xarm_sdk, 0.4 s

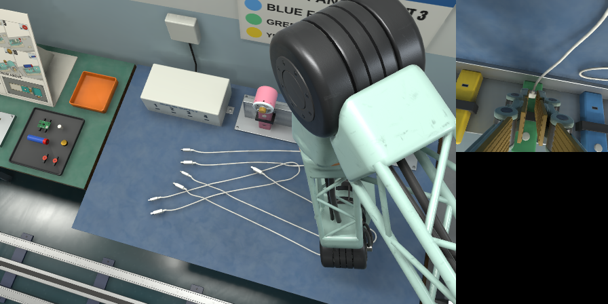R 329 -646 62, -3 -81 -58, 100 -2 -2, 11. Base. Camera 480 -256 1060, 15 -31 -94, -97 -21 -9
arm.set_servo_cartesian([329.5, -645.7, 61.9, -177.5, 54.6, 90.9])
arm.set_gripper_position(55)
base.move(0.0, 0.0, 0.0)

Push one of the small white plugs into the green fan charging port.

arm.set_servo_cartesian([329.5, -650.5, 62.2, -177.6, 54.9, 90.9])
arm.set_gripper_position(30)
